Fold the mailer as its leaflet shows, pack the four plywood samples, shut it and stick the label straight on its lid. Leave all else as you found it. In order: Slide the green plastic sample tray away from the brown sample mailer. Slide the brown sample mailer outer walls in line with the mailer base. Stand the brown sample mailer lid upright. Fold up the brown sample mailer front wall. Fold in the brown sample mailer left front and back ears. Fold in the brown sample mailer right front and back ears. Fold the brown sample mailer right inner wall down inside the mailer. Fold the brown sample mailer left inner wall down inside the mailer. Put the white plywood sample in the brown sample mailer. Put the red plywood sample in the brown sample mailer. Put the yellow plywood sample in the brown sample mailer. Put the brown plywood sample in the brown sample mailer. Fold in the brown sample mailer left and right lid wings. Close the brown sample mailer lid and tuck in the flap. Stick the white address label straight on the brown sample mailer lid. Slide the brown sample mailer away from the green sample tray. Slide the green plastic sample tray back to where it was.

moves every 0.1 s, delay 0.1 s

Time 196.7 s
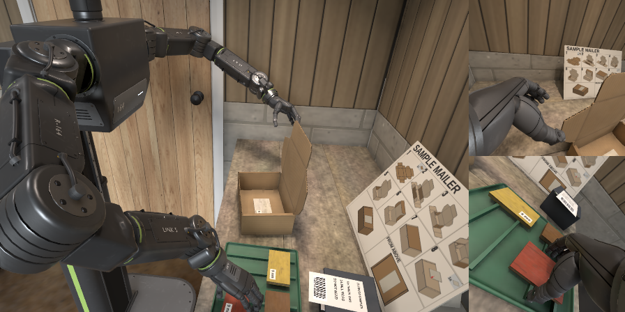C529 R504648358500600500597500477069t513498604i518580605m503580605r490581602l477579590e448554317 L548598495500567426400500500059t513497605i517425606m504425605r490424602l477423591e463538555

hold
Rt500504500i500498500m500497500r500497500l500496501
Rt500509500i500492500m500491500r500492500l500491502
Rt500513500i500488500m500488500r500488500l500495501
Rt500512500i500488500m500489500r500489500l499498500
R499501500t500505500i500498500m500499500r500495500l499500499
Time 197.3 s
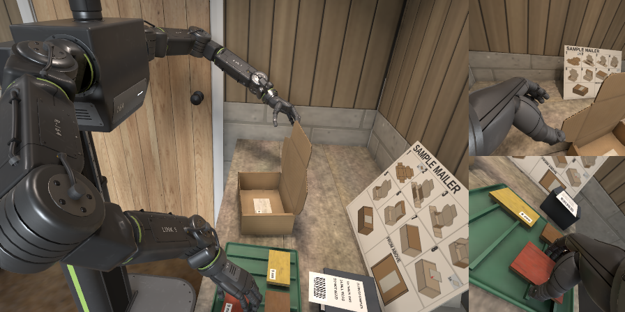C529 R504647358500600500597500477055t513505604i518574605m503572605r490573602l478570593e448554317 L548598495500567426400500500059t513497605i517425606m504425605r490424602l477423591e463538555

Rt500512500i500498500m500499500r500499500l499501499
Rt501520498i500495500m500497499r500498500l499502498
Rt501521498i500493500
Rt501522497i500490499m501493499l500500498
Rm501492499l500499499
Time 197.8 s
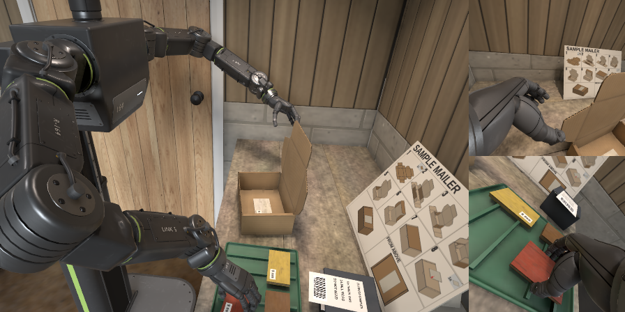C529 R504647358500600500597500477050t513508605i518571605m503571605r489571602l477569592e448554317 L547598495500567426400500500059t513497605i517425606m504425605r490424602l477423591e463538555

R500498499t500521497l500498500
R499484499m500493499
R500468502
R504460516500497500500
R508462533500494500500
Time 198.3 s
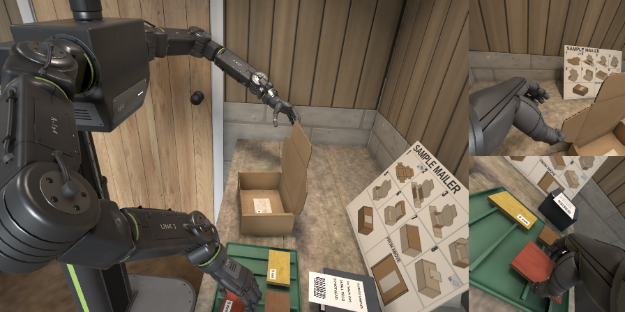C529 R505643358500600500597500477050t513508605i518571605m503571605r489571602l477567592e446552315 L548598495500567426400500500059t513497605i517425606m504425605r490424602l477423591e463538555

R514470552500490500500e530496513
R519475565500487500500e543499522
R521478572500486500500e549501529
R521480574500486500500e550502535
R520483574501488500500e549504541
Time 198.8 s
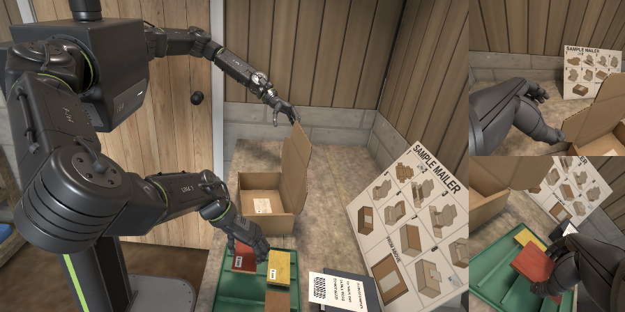C529 R510630380500600500600500491050t513508605i518571605m503571605r489571602l477567592e458549321 L548598495500567426400500500059t513497605i517425606m504425605r490424602l477423591e463538555

R520487575501491500500e548506547
R520493575501494500500e546510555
R521498576e542513561
R521502576e537515567
R520504575e530516569
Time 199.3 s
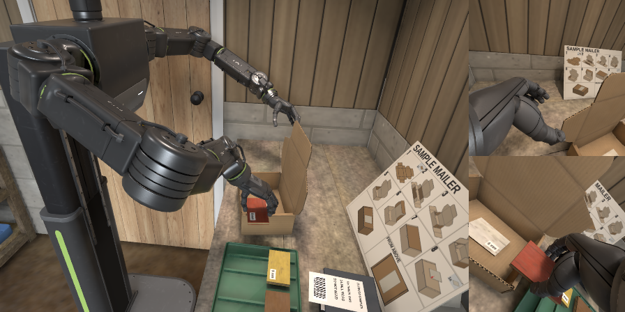C529 R518625413500600500600500504050t513508605i518571605m503571605r489571602l477567592e478553343 L548598495500567426400500500059t513497605i517425606m504425605r490424602l477423591e462538555

R517510567e521517565
R514518556e512519558
R509533537e502524546
R505544520e495527534
R501546507t499521497e492526522
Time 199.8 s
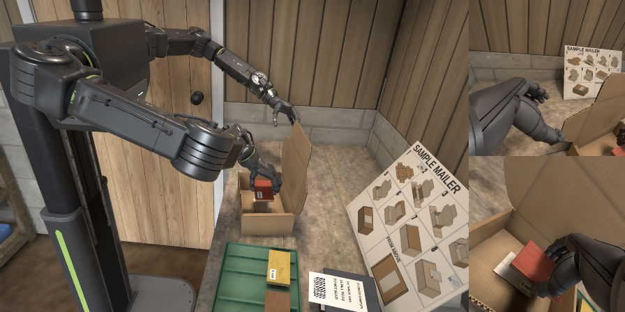C529 R525631442499600500600501505050t513508605i518571605m503571605r489571602l477567592e486560370 L548598495500567426400500500059t513497605i517425606m504425605r490424602l477423591e462538555

R499538501
R499528498
R499519497
R499511498
hold
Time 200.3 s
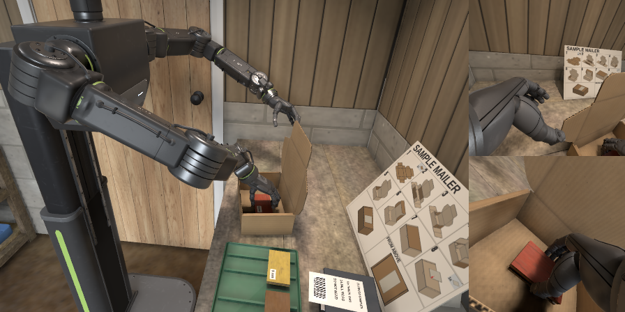C529 R525647444500600500600500505050t512508605i518571605m503571605r489571602l477567592e482569377 L548598495500567426400500500059t513497605i517425606m504425605r490424602l477423591e462538555

hold
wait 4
R499499498
hold
hold
hold
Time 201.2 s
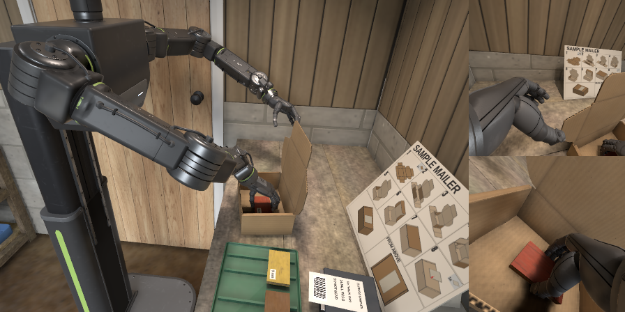C529 R525648443500600501600500504050t512508605i518571605m503571605r489571602l477567592e482570377 L548598495500567426400500500059t513497605i517425606m504425605r490424602l477423591e462538555

Rt500516498i500493500m500495499r501498500
Rt500505500i500498500m500498500r500499500
Rt500499500i500501500m500501500r500501500l500501500
Rt500499500i500501500m500501500r500501500l500502500
Rt500499500i500502500m500502500r500502500l500503500
Rt500498500i500502500m500503500r500503500l500503500
Rt500494500i500505500m500505500r500506500l500506500
Rt500492500i500507500m500507500r500508500l500509498
hold
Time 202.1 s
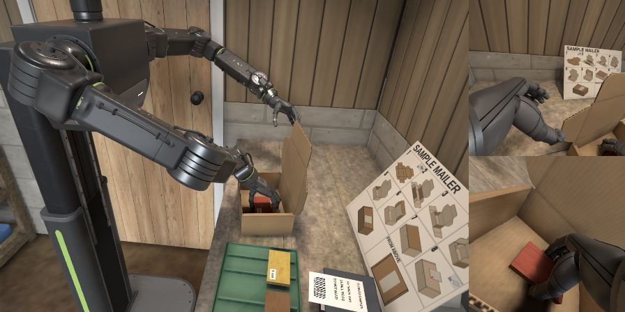C529 R525648443500600501600500504061t512503605i518576605m503576605r490576603l477574592e482570377 L548598495500567426400500500059t513497605i517425606m504425605r490424602l477423591e462538555

Rt500497500l500505498
hold
hold
R499495499l500502499
R499475499
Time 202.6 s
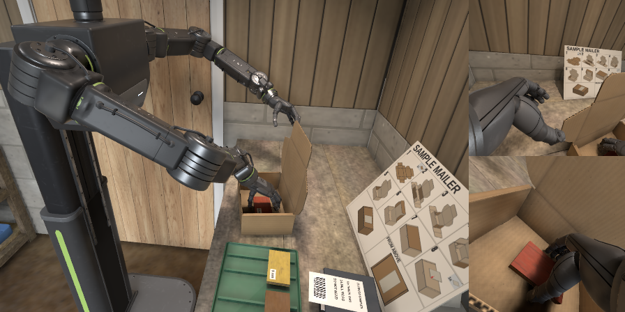C529 R525648443500600501600500504070t512498605i518580605m503580605r490581603l477581590e482570377 L548598495500567426400500500059t513497605i517425606m504425605r490424602l477423591e462538555

R499453496e511474485
R499441489e512466477
R499444479
R499461460
R499478441e491478447
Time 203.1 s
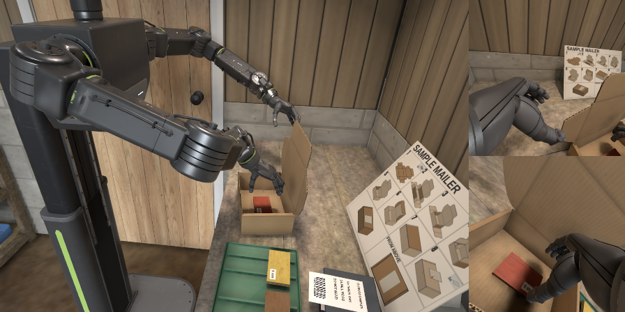C529 R526629439501600501600499505070t512498605i518580605m503580605r490581603l477580590e486560369 L548598495500567425400500500059t513497605i517425606m504425605r490424602l477423591e463538555

R499490427
R499496421
R500500419499503501500e471486443
R500505420499505501500e469488450
R501510421500510500500e469492458
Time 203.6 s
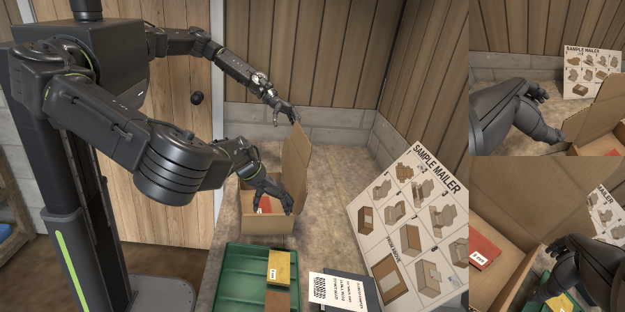C529 R527626408500600501600500503070t512498605i518580605m503580605r490581603l477580590e478552344 L548598495500567426400500500059t513497605i517425606m504425605r490424602l477423591e462538555

R502514424500513500500e470498466
R502515434500514500500e476500476
R501513448499512500500
R500508469
hold
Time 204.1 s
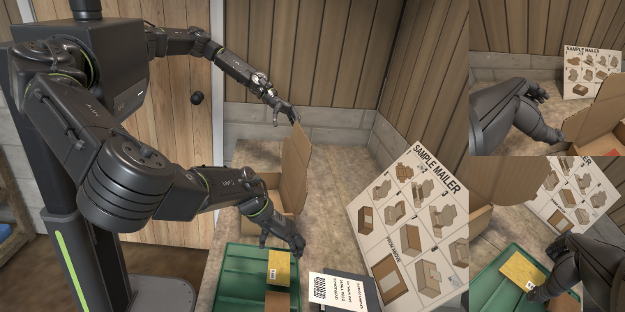C529 R529631379500600501599500486070t512498605i518580605m503580605r490581603l477580590e467550329 L548598495500567426400500500059t513497605i517425606m504425605r490424602l477423591e462538555

R500500497500501500500
hold
R499499500
R499502500
R502517506500499500500
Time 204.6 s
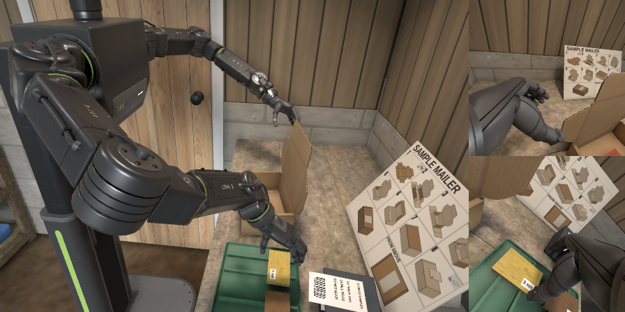C529 R530632377500600500599500484070t512498605i518580605m503580605r490581603l477580590e466551328 L548598495500567426400500500059t513497605i517425606m504425605r490424602l477423591e462538555

R504534511
R504543512500499500500e511526522
R502539508e508523519
R500526503e505514512
hold
